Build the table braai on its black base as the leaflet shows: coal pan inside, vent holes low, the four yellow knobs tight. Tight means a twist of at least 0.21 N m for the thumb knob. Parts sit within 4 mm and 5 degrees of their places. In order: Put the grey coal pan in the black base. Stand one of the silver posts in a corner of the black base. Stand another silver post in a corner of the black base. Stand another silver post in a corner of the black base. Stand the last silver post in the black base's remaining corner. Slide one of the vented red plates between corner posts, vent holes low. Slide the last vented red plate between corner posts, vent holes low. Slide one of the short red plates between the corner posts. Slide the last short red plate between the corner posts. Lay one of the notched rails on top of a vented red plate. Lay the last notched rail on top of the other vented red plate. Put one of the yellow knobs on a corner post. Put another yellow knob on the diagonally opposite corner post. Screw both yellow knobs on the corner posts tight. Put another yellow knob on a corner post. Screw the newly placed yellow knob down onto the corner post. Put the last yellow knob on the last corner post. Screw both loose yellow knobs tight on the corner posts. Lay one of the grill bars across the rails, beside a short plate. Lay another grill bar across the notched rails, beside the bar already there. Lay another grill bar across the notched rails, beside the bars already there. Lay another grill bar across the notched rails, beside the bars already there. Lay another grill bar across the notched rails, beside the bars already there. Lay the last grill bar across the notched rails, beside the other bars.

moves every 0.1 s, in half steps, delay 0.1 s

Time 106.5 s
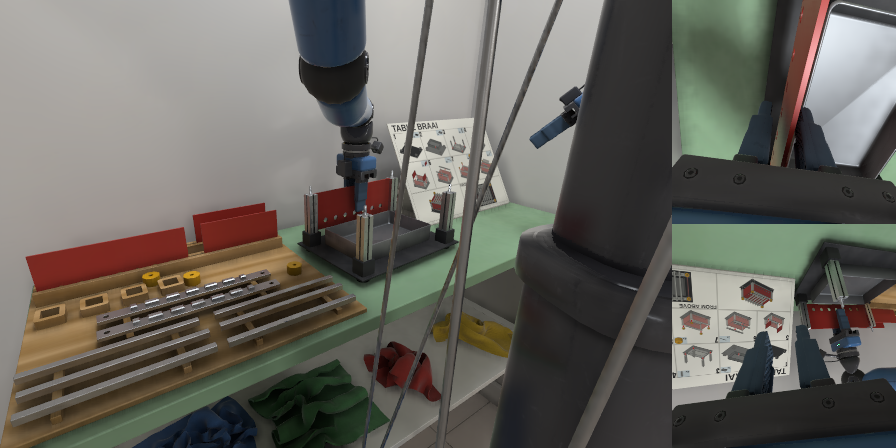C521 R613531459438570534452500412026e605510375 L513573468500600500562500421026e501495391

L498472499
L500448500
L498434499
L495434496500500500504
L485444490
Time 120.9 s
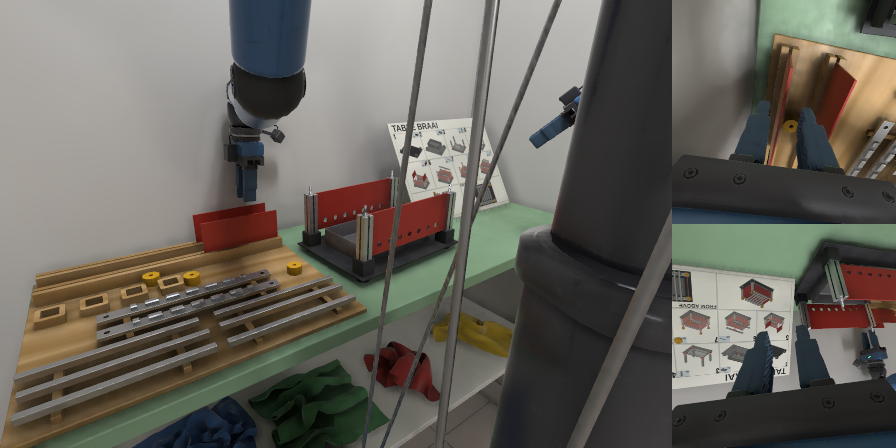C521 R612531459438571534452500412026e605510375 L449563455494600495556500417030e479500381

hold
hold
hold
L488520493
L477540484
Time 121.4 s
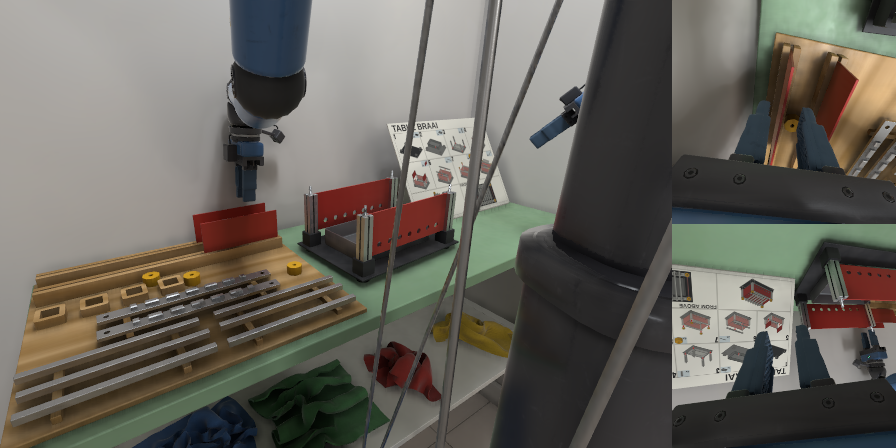C521 R613531459438570534452500412026e605510375 L449563455493600496556500417030e479500382

L474554481
L474560484
L479554485
L485540490
L489528494
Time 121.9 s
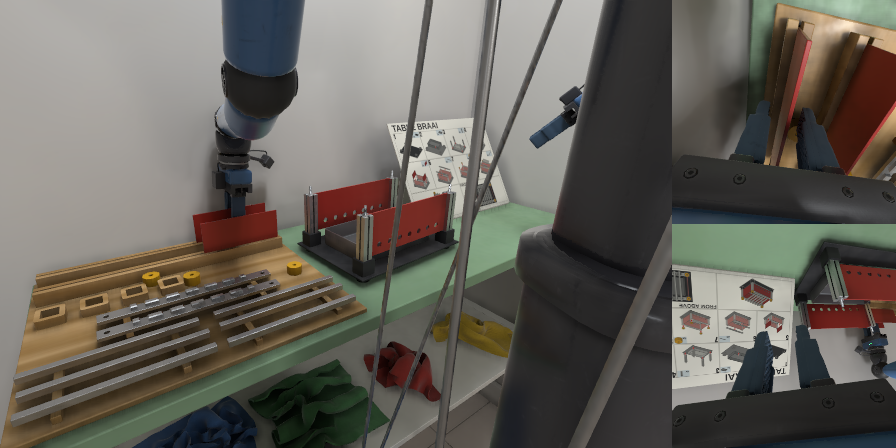C521 R613531459438570534452500412026e605510375 L442578450493600495556500417030e476500381

L491520495
L495512496
hold
hold
L501498498500502500470
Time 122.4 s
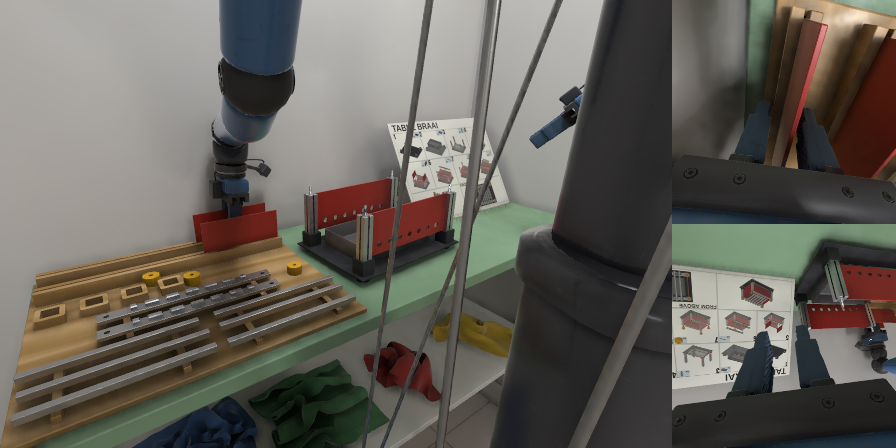C521 R613531459438570534452500412026e605510375 L440582449493600496556500417030e475499382

hold
L500500500
hold
hold
hold
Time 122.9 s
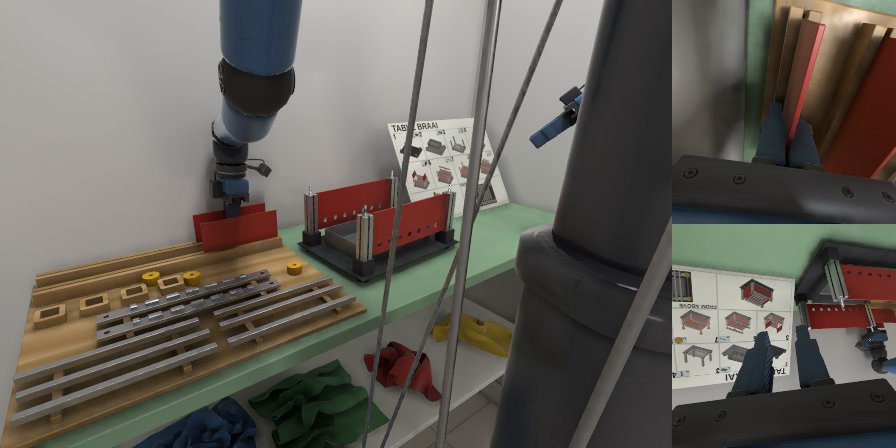C521 R613531459438570534452500412026e605510375 L440582449493600496555500417007e475499382

L500496500
L500474500
L500450500
L500446500
L500452500
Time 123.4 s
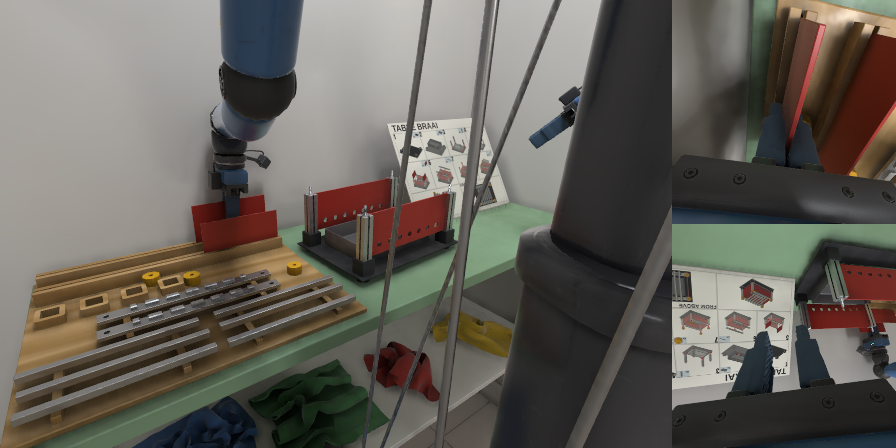C521 R612531460438571534452500412026e605510375 L440576449493600496555500417007e476500380

L501470498
hold
hold
hold
L525480505500510500500
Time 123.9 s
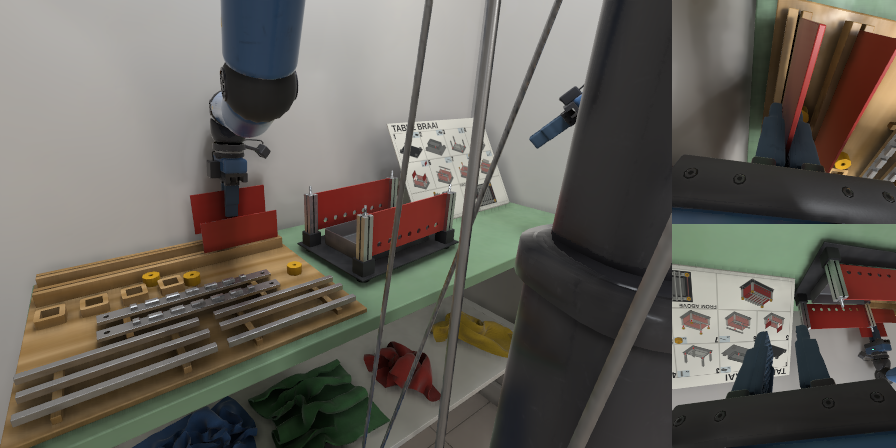C521 R613531459438570534452500412026e605510375 L441571449493600496555500417007e476501379

L552462509500520500500
L572452513500526500500
L582448514500530500500
L585444516500532500500
L585444516500532500500
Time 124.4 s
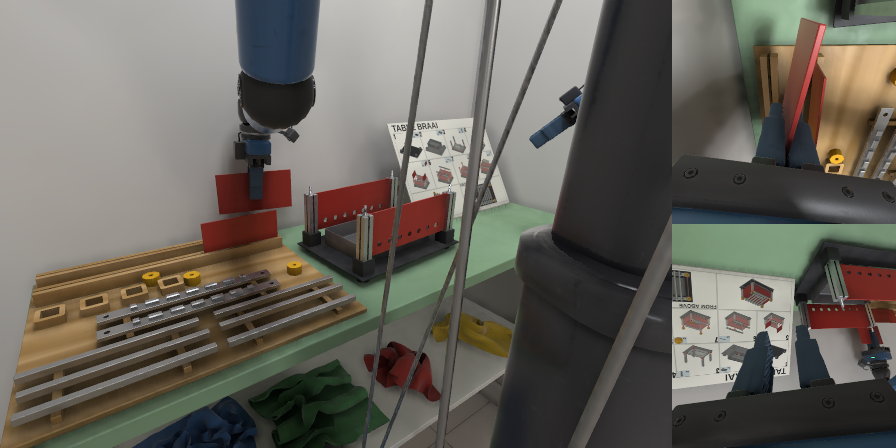C521 R613531459438570534452500412026e605510375 L457560452492600497535501406007e482503377

L585448516498534499500
L588454516498534499500
L591462519501534498500
L592474517501536498500
L592482517498536499500
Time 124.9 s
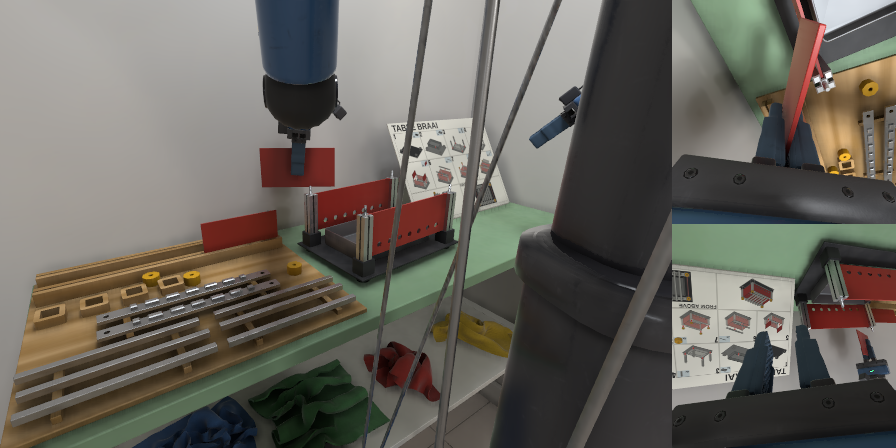C521 R612531459438571534452500412026e605510375 L482548457492600500503501400007e490503378

L591488519500534500500
L590492517500534500500
L590494517501534498500
L591492516501534498500
L591492516500534500500
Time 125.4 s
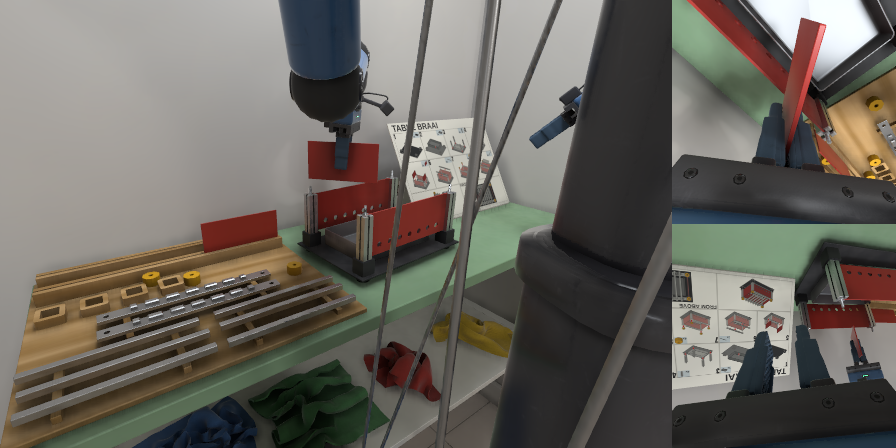C521 R613531460438571534452500412026e605510375 L507546462492600503470500405007e499501382

L592492517500536500500
L591490519501536498500
L591492516500534497500
L591492516498534499500
L590492517500534500500
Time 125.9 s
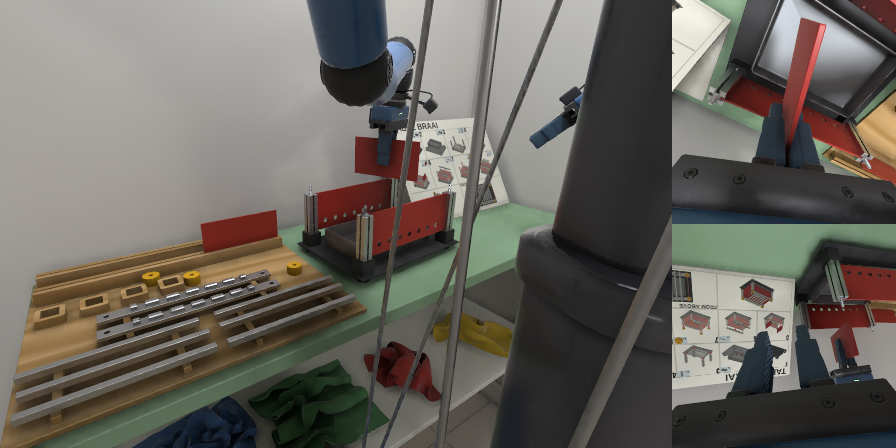C521 R613531459438571534452500413026e605510375 L533545467494600505440500420007e509496388

L585492516501532498500
L571492512501528498500
L550492508500520500500
L526494503500510500500
L507496501
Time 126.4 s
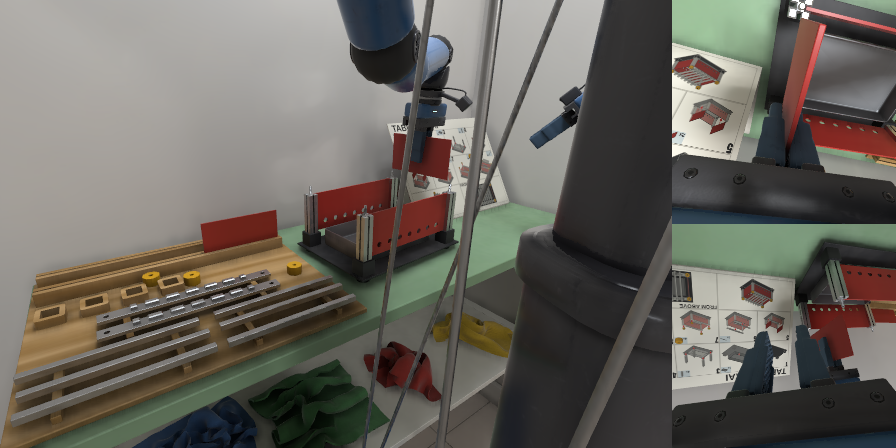C521 R613531459438570534452500413026e605510375 L551544470495600506422500437007e519488395

hold
hold
hold
hold
hold
hold
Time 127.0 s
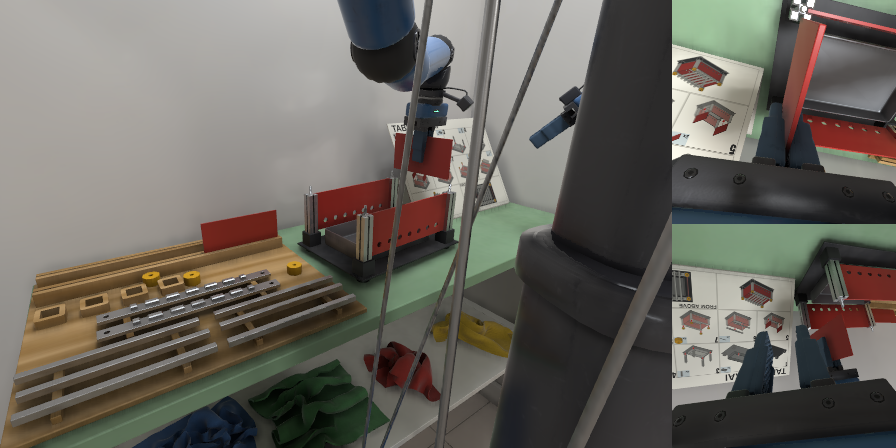C521 R613531459438570534452500412026e605510375 L552544470495600506422500438007e519488395

hold
L500504497
L501514496
L501524496
L501528498
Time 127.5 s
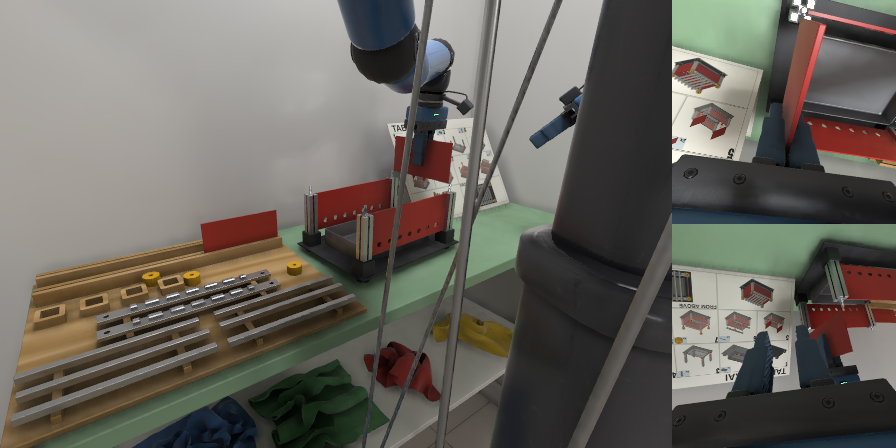C521 R613531459438570534452500412026e605510375 L552546470495600506422500438007e519488395

L501526498
L500524500
L498534499
L500546500
L501556498
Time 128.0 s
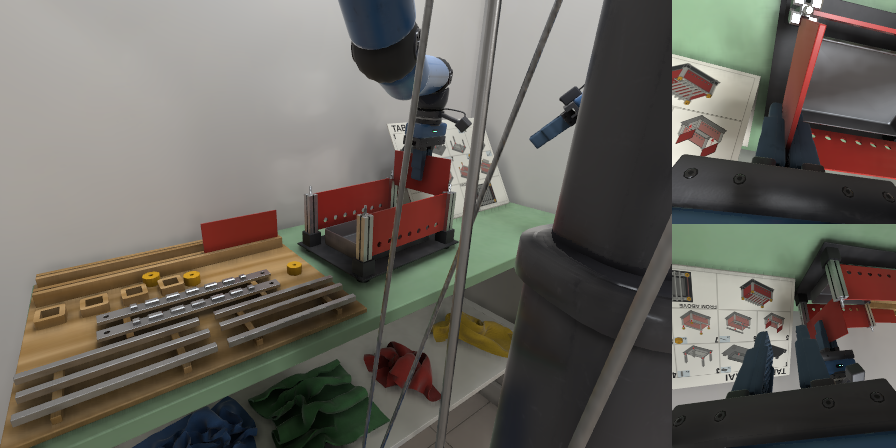C521 R613531459438570534452500412026e605510375 L552556470495600506422500438007e520488395

L501560498
L500554500
L500544500
L500532500
L500518500
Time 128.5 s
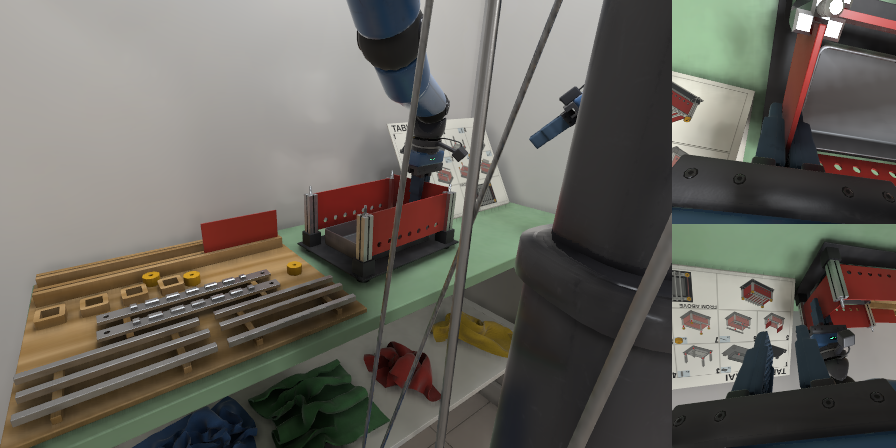C521 R613531460438570534452500413026e605510375 L552571470495600506422500438007e522483399

L501506498
L500500497
hold
hold
L500502500500500500519
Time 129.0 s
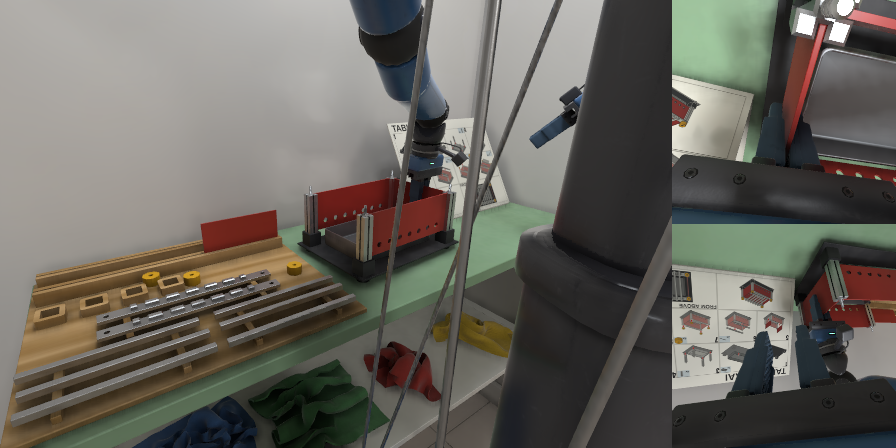C521 R613531459438570534452500412026e605510375 L552573470495600507422500438007e522482401

hold
hold
hold
hold
hold
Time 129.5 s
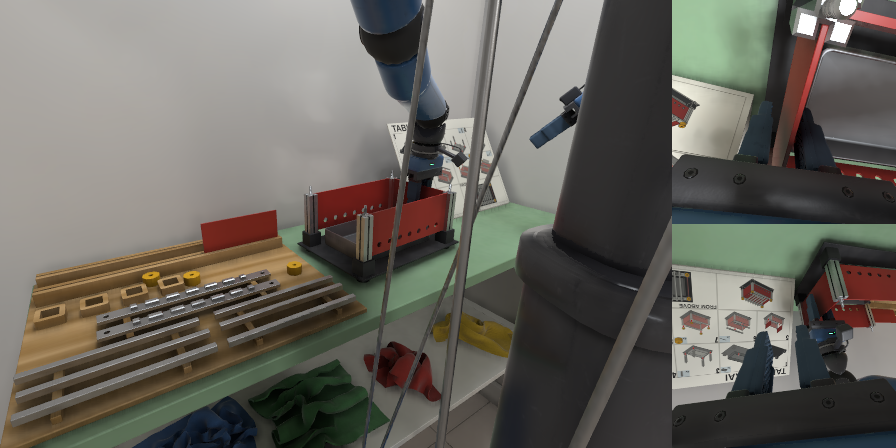C521 R613531459438570534452500412026e605510375 L552573470495600506422500438026e523481401

L498494499
L498472499
L501448498
L501436498
L497432497
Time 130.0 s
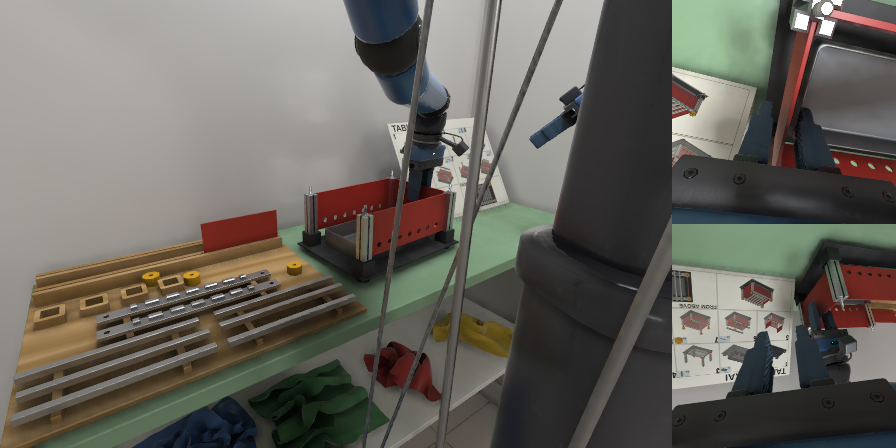C521 R613531459438570534452500412026e605510375 L552565470495600507422501438026e521485397

L488438495499496502500
L477450494499490502504
L459468490500482500500
L443486484500476500500
L430494478500470503500
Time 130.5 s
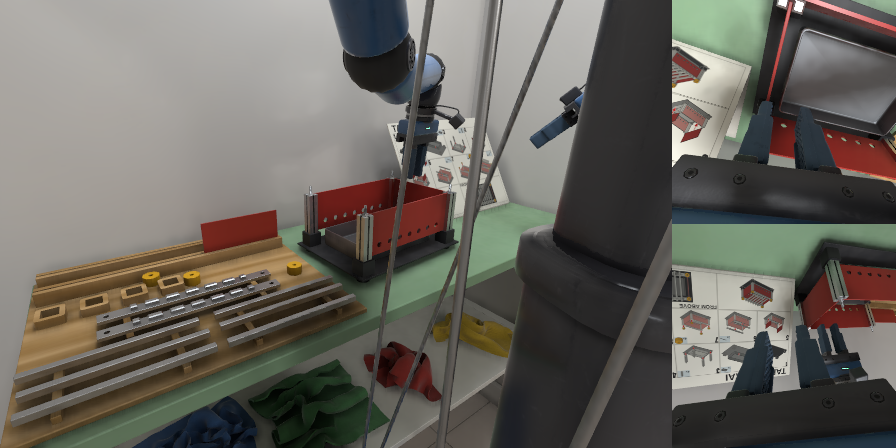C521 R613531459438570534452500412026e605510375 L545552468495600506428501430026e517491392

L421494476500464503500
L421496476500464503500
L421498476500464503500
L421496476500464503500
L420496475502464504500
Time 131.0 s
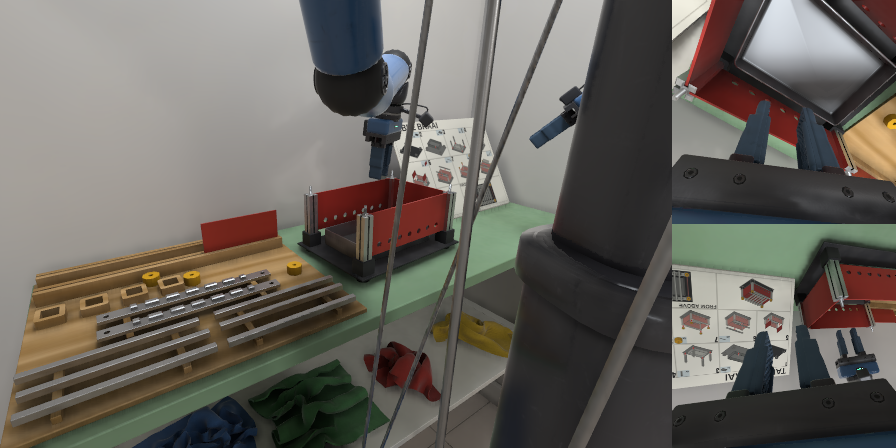C521 R613531459438570534452500412026e605510375 L526551462491599505453500412030e507499383

L420496475502464504500
L420496475500464503500
L421496476500464503500
L420498475500464503500
L421498476499466504500
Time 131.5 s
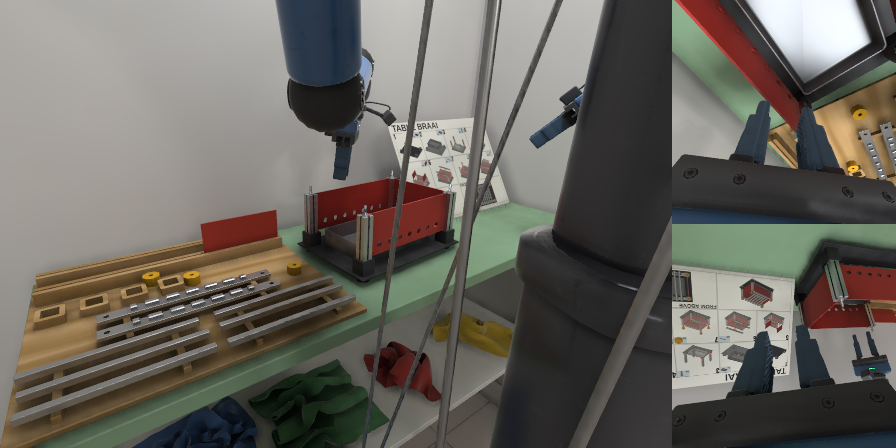C521 R613531459438570534452500412026e605510375 L502550455487599502489501401030e499504376

L422496475499466504500
L430496478500468503500
L440500481499472502500
L452504486499478502500
L459510487500482503500
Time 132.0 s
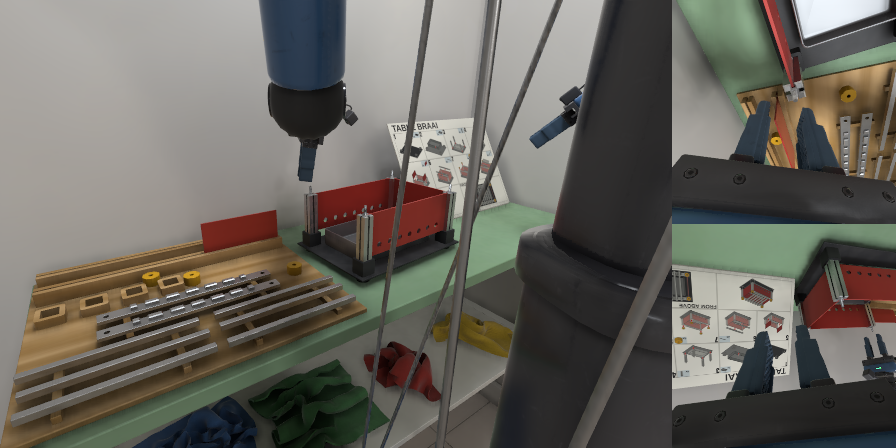C521 R613531459438570534452500412026e605510375 L482550449486599497519500402030e493505372

L447524482500476503500
L433536478499470502500
L424542476497466503500
L427542476499466504500
L439534480500472503500
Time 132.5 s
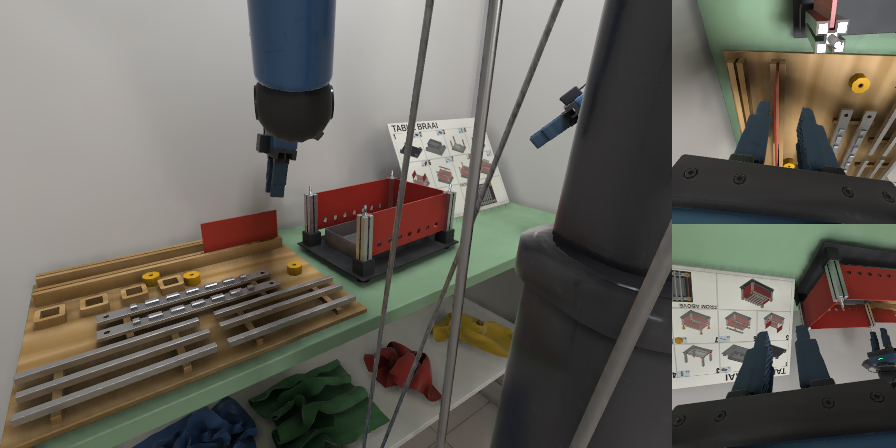C521 R613531459438570534452500412026e605510375 L465558443485599492545500410030e488506369

L455524486499480502500
L475510492499490502500
L494502498
L501500498502500501500
hold
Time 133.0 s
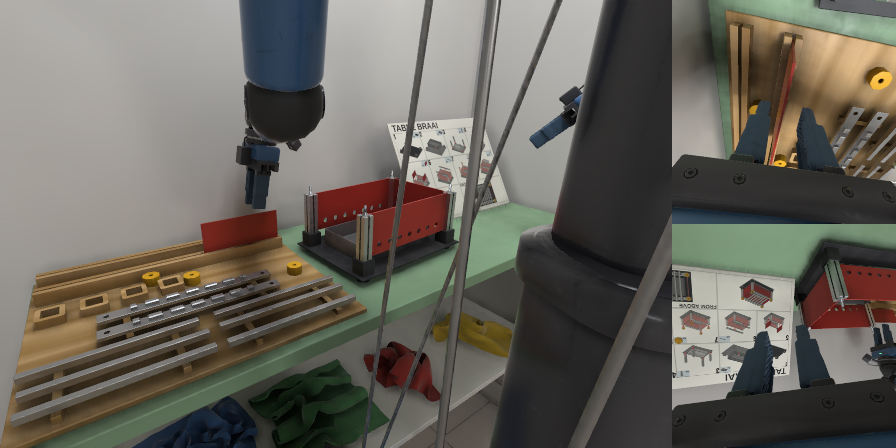C521 R613531459438570534452500412026e605510375 L457563441485598490555500417030e486506369

hold
L487518494
L475538487
L473556483
L474562484
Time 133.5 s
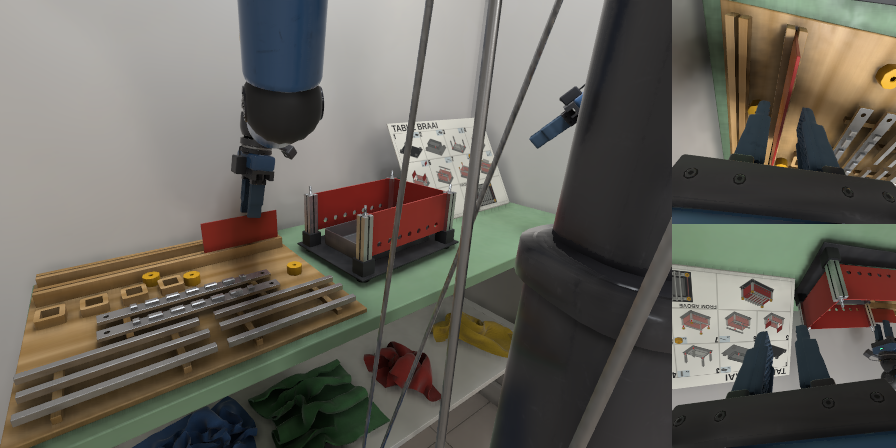C521 R613531459438570534452500412026e605510375 L454569439485598490555500417030e485506368

L480554486
L485540490
L488528493
L491520495
L495510496
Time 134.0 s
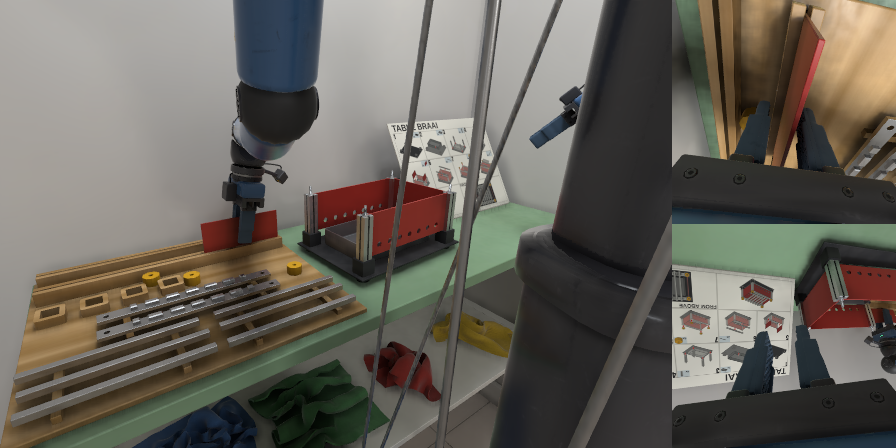C521 R613531459438570534452500412026e605510375 L449581435485598490555500417030e484506367

hold
hold
L500500500500500500470
hold
hold
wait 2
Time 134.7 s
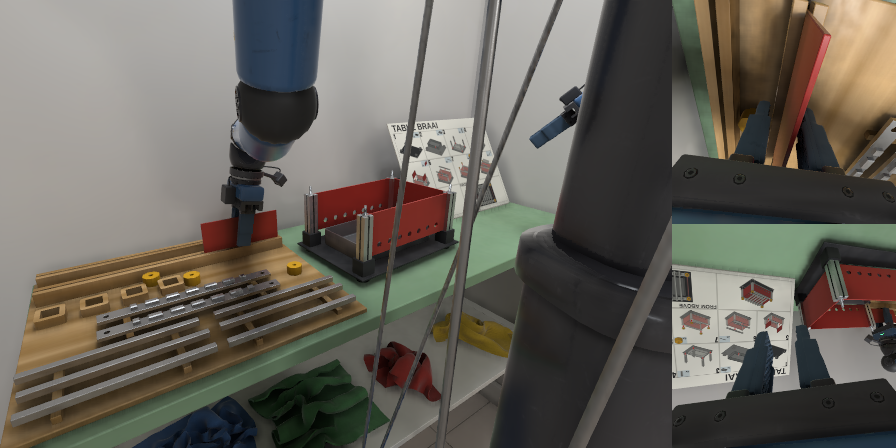C521 R613531459438570534452500412026e605510375 L449582435485598490555500417028e484506368

hold
hold
hold
L500494500
L500474500
L500452500
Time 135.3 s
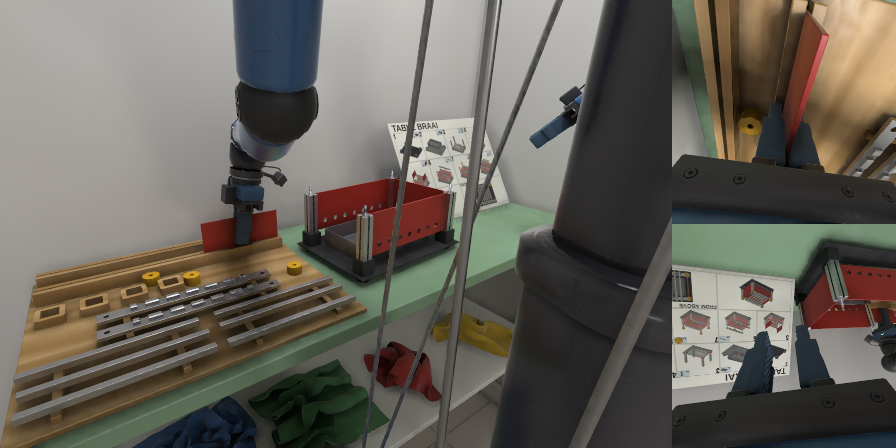C521 R613531459438570534452500412026e605510375 L449582435485598490555500417007e484506367

L500446500
L500452500
L500470500
hold
hold
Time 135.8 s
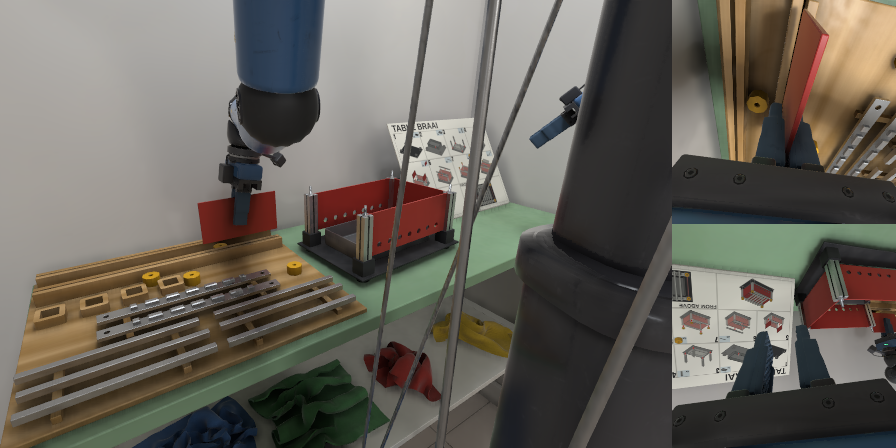C521 R613531459438570534452500412026e605510375 L449571435485598490555500417007e484507366

hold
L514490499500512500500
L529482496500524500500
L541476495500530500500
L544474497500534500500
